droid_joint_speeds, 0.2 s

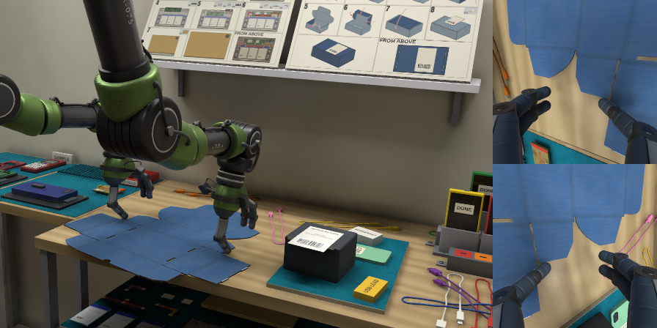R joints -7 13 72 5 -98 4, 566 -151 854, 43 7 -90, 90 0 43, 70, tips 0 -44 144, 12 43 145, -12 43 145. L joints -3 13 71 4 -98 1, 572 182 855, 44 -7 -90, -90 0 -44, 69, tips 0 44 145, 12 -43 145, -12 -43 145. Torso joints 774. Base. Camera -387 -789 1308, 81 53 -24, 56 -83 5

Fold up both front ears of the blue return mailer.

[0.07, 0.01, 0.19, -0.01, -0.20, -0.05, 0.42, 0.000, 0.000, 0.000, 0.000, 0.000, 0.000, 0.000, 0.000, 0.000, 0.04, 0.00, 0.18, -0.01, -0.19, -0.03, 0.42, 0.000, 0.000, 0.000, 0.000, 0.000, 0.000, 0.000, 0.000, 0.000, 0.000, 0.000, 0.000, 0.00]
